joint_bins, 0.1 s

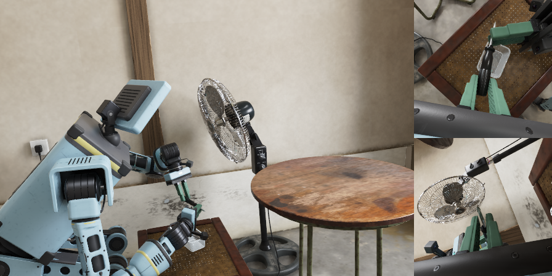R joints 45 16 -23 118 -100 29 -139, 546 -22 541, 57 82 9, -10 18 -98, 12. L joints 102 27 -55 126 -118 102 22, 506 58 567, 19 -30 -94, -85 -53 -1, 19. Torso joints 54. Camera 333 -1392 1176, 19 95 -24, 97 -21 -8

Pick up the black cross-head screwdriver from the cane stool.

128 128 128 128 128 128 128 0 128 128 128 128 128 128 128 0 128
